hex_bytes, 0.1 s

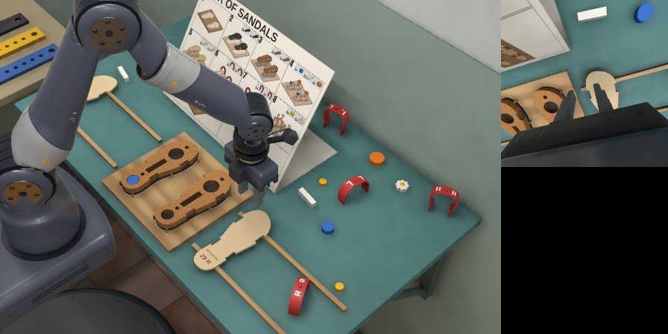R 2 1109 917, -1 100 1, 65 1 -76, 36. Base. Camera 1176, 0 75 67, 100 0 0

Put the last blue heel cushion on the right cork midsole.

8BB9138277F77FC7F1AB1800800800
